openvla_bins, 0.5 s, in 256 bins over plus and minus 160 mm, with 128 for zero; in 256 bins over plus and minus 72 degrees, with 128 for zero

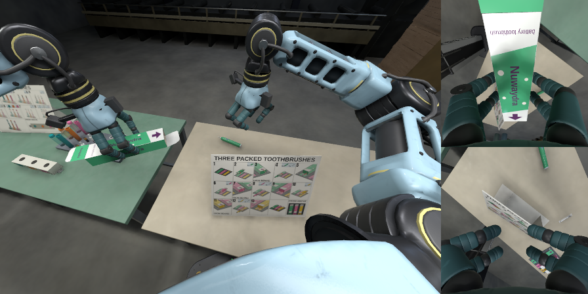R 83 -69 453, 0 64 77, 81 -45 38, 34, tips 19 -25 109, 19 25 110, -19 25 109, -19 -25 109. L -246 -9 394, 18 63 76, -31 -70 65, 46, tips 19 30 130, 19 -32 131, -19 -31 131, -19 31 131. Base. Head -20 50. Camera 1566, 0 -64 -77

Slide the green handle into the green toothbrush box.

128 128 128 128 128 128 78 128 128 128 128 128 128 128 128 128 128 128 128 128 128 128 128 128 128 72 128 128 128 128 128 128 128 128 128 128 128 128 163 107 156 128 128
